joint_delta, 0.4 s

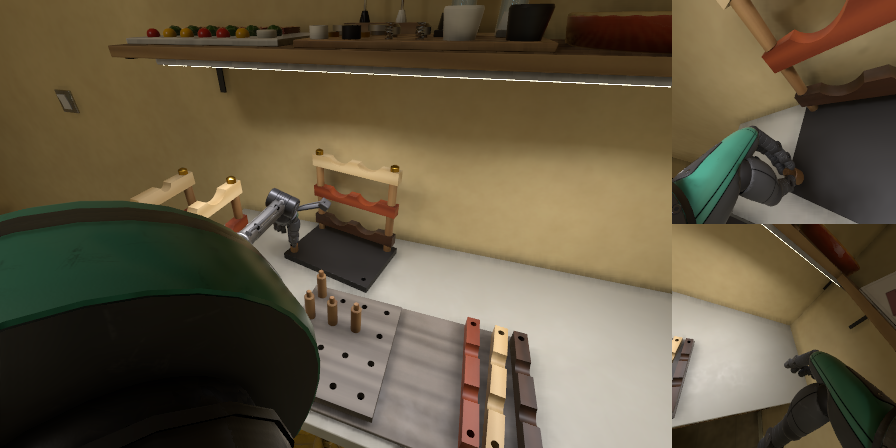R joints 73 28 -42 112 48 -116 54, 464 -92 423, 0 0 -100, 100 0 0, 96, tips 15 -12 123, 21 106 124, 4 106 125, -13 107 122, -28 104 102. L joints 17 53 11 45 25 -49 32, 382 781 59, 1 4 -100, -43 -90 -4, 5, tips 16 -34 124, 23 -54 126, 6 -55 125, -10 -42 60, -21 -40 55. Torso joints 388. Base. Head 56 33. Camera 57 74 617, 47 69 -55, 82 -57 -1

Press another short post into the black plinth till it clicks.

R499500500501500501500500 L556481474411489554475495t501488496i499506497m499506498r500499497l500498497 B500500500
